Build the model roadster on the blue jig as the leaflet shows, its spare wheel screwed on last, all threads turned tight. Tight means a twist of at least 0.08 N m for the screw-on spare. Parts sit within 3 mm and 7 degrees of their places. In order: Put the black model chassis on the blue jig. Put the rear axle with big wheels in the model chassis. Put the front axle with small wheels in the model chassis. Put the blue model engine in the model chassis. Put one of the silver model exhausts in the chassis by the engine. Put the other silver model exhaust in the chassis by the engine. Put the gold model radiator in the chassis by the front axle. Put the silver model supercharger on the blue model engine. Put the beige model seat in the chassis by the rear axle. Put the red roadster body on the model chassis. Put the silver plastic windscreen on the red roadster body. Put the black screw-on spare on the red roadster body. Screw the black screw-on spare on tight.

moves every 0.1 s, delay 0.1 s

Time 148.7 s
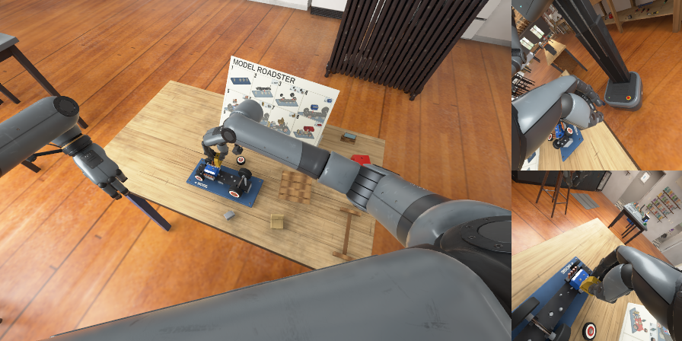C558 R464654363498600498403499525007t517535623i525559625m506559625r486543556e562602305 L400642325500600499420500560011t517459623i525432625m506432625r486457556e381568260 E487558

R453502506501512500500
R468512504501508500500e471493504
R486521502501504500500e486494504
R498517501
hold
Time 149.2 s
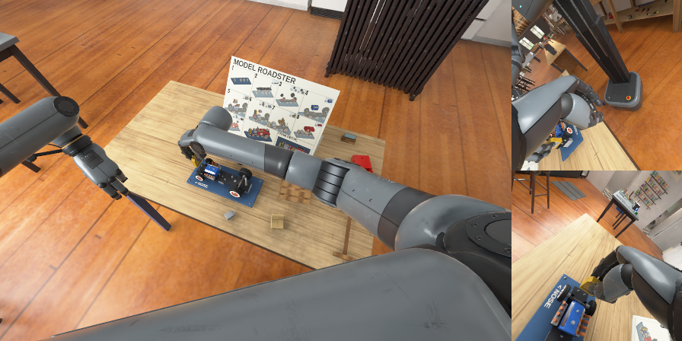C558 R447659365499600499408499539007t517535623i525559625m506559625r486543556e544599307 L400642325500600499420501560011t517459623i525432625m506432625r486457556e381568260 E487558

R502501500
hold
Rt506534483i498479491
hold
hold
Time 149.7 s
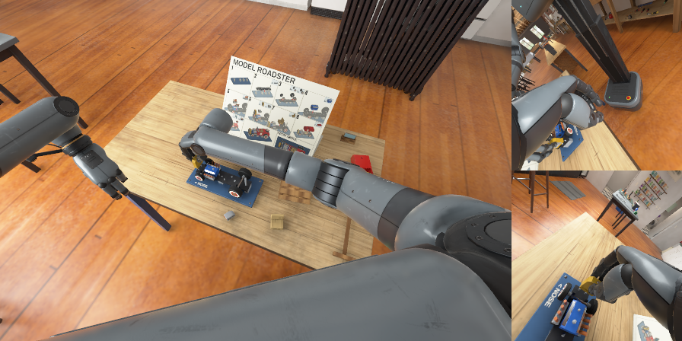C558 R447660365498600499408499539007t517535623i525559625m506559624r486543556e543600307 L400642325500600499420501560011t517459623i525432624m506432625r486457556e381568260 E487558

hold
hold
R501504498500498500500
R502508497500497501500
R502506498
hold
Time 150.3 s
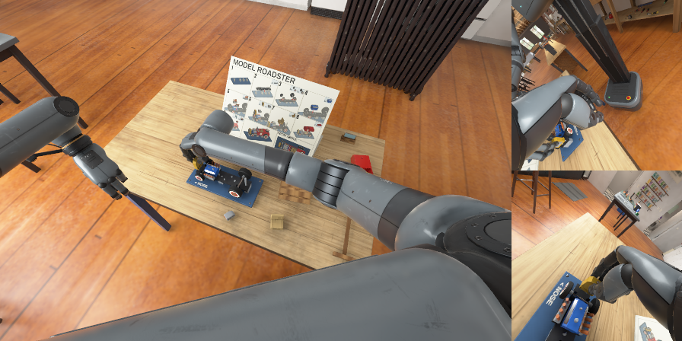C558 R447662364498600499407498537007t517535623i525559625m506559624r486543556e543600307 L400642325500600499420501560011t517459623i525432625m506432625r486457556e381568260 E487558

R500502500
R500505500
R500506500
R500505499
R500503499
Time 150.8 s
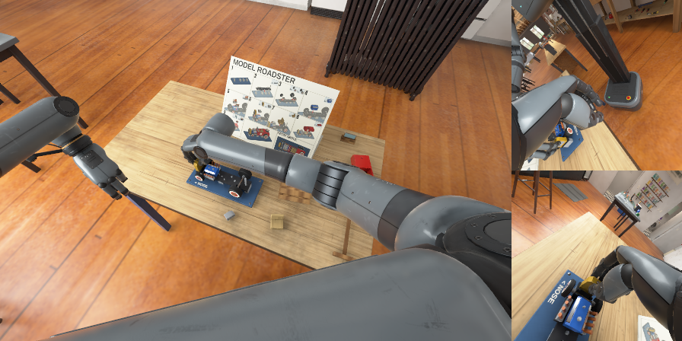C558 R447664364497600499407498537007t517535623i525559625m506559624r486543556e543600306 L400642325500600499420501560011t517459623i525432625m506432625r486457556e381568260 E487558

hold
hold
hold
hold
Rt502518494i499489496m500491496
Rt500501500i500499500m500499500
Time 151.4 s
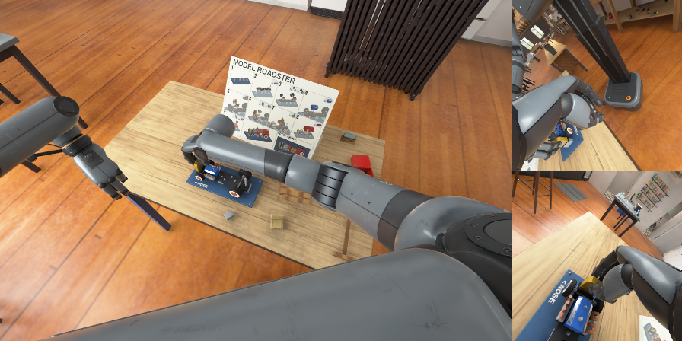C558 R447665364497600499407498536007t517535623i525559625m506559624r486543556e543600306 L400642325500600499420501560011t517459623i525432624m506432625r486457556e381568260 E487558

Rt500499500i500501500m500501500
Rt500499500i500502500m500502500
R500501500499499500500t500499499i500502499m500502499
Rt500498500i500502500m500503500
R500500500500500500500t500493500i501506500m500507500r500498504
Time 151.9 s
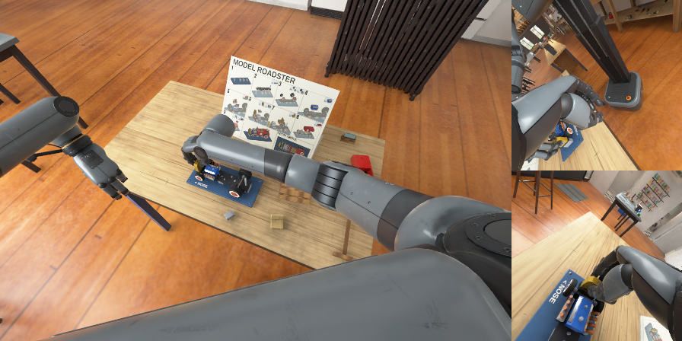C558 R447665364497600498407498536013t517532623i525562625m506562624r486543556e543600306 L400642325500600499420501560011t517459623i525432625m506432625r486457556e381568260 E487558

Rt500494500i500505500m500505500r500497506
Rt500496500i500503500m500503500r500498507
Rr500499506
Rr500500505
hold
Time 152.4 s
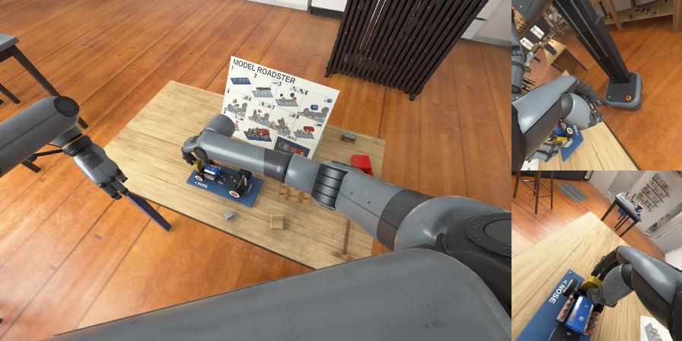C558 R447665364497600499407498536024t517527624i525567625m506567625r487540563e542600306 L400642325500600499420501560011t517459623i525432625m506432625r486457556e381568260 E487558

hold
R500492500r500500501
R500485500
R500483500
R501486500
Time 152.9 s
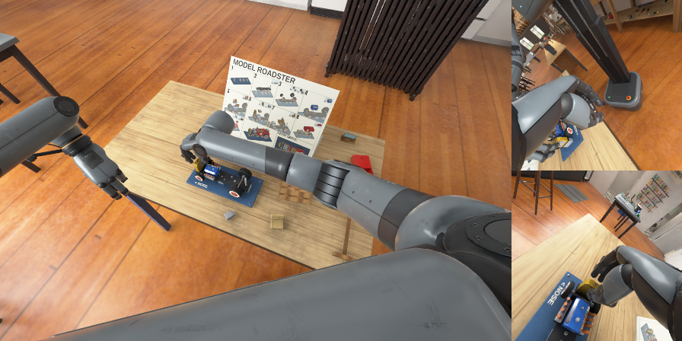C558 R447661364497600499407498536024t517527624i525567625m506567625r487540567e543600307 L400642325500600499420501560011t517459623i525432624m506432625r486457556e381568260 E487558

R501492500
hold
hold
hold
R504490493500502500500t500495500i501505500m500505500 L492506503500492500500
R510483484500505500500t500489500i501511500m500511500 L484513507500484500500
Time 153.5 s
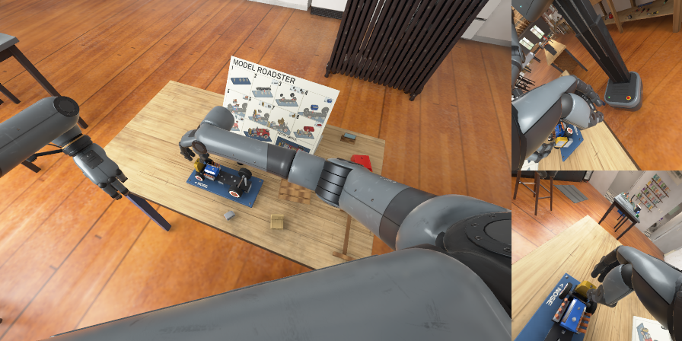C558 R448658363497600499407498536024t517527624i525567625m506567625r487540567e545599307 L400642325500600499419501559011t517459623i525432625m506432625r486457556e381568260 E487558

R519489474500509499500t500489500i501511500m500511500 L481516509500482500500
R525498464500513499500 L481515509500482500500
R528502459500514499500 L481515509500481501500
R529502458500514499500 L481515509500481501500
R528503459499514499500 L480516509501482500500
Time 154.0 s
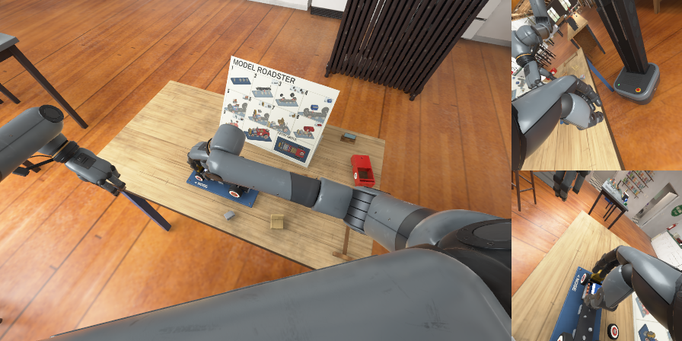C558 R459654346498600499416499555047t517515624i526578625m506579625r487540567e560609296 L389651330500600498404501527011t517459623i525432625m506432625r486457556e382572261 E487558

R527504459499514499500 L480516510501482500500
R527505459499514499500 L481515509500482501500
R526508461499513499500 L484513508500485501500
R522517468500510499500 L490508504501491501500
R517526476500508499500e512503474
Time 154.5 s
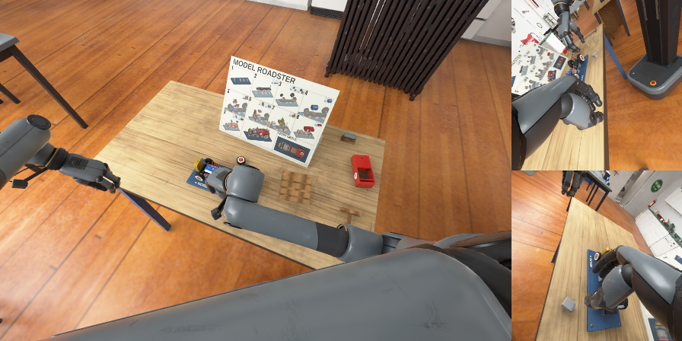C558 R474657325498600499433500574047t517515624i526578625m506579625r487540567e573617274 L379659335500600498400500496011t517459623i525432625m506432625r486457556e386576265 E487558

R510530486499505499500
R503529494 L500500500500500500500
R500518499
hold
hold
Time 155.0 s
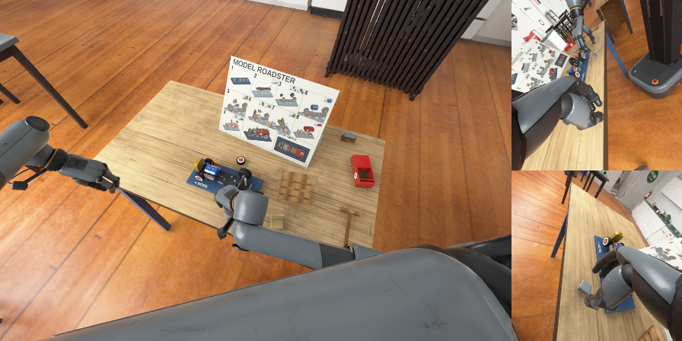C558 R478669320499600498438501578047t517515624i526578625m506579625r487540567e576618265 L379659334500600499400500495011t517459623i525432625m506432625r486457556e386576264 E487558

hold
hold
hold
hold
R500512500501501500500t500506500i499494500m500495500
R500524500501501501500
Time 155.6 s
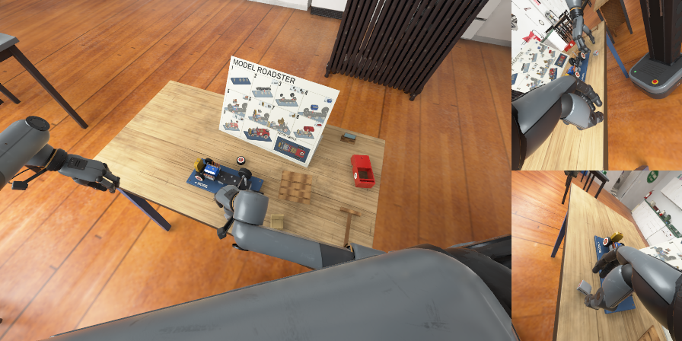C558 R478669320499600498437501578047t517515624i526578625m506579625r487540567e576618265 L379659335500600499400500495011t517459623i525432625m506432625r486457556e386576264 E487558

R500526500i499494500m500495500
R500521500t500504500i499493500m500495500
R500513499t500504500i499493500m500495500
Rt500504500i499493500m500495500
Rt500504500i499493499m500495500
